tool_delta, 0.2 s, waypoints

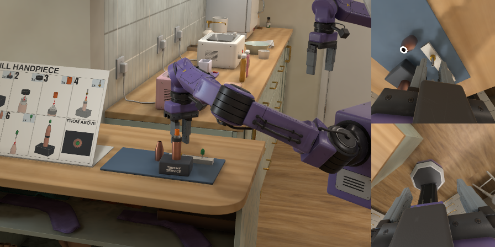R 460 410 2007, 0 100 0, 72 0 69, 94. L 6 603 1791, 0 100 0, 86 0 52, 27. Base. Camera 676, 1 29 96, 100 -4 0

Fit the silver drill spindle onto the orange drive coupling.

R500500500 L500500518500500500500 B500500500
